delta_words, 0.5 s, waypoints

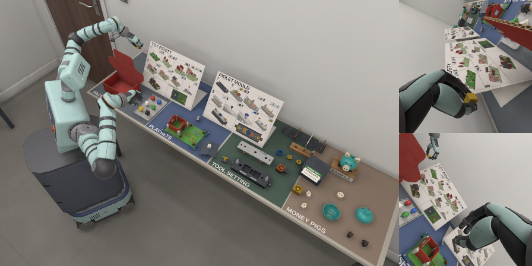R -287 1088 1018, 35 91 23, 45 -38 81, 13, tips 12 26 105, 18 52 105, 3 53 105. L -366 1173 1574, 20 93 32, -92 6 39, 13, tips 13 -26 104, 17 -52 105, 3 -51 106. Base. Camera 1420, 2 80 60, 100 -2 0

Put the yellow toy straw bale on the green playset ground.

R right 1 near 1 tipaway 0 open 1t500500500i500500500m500501500 L right 79 up 80 near 172 tipaway 0 close 13t501484494i500509497m500506498 B500500500
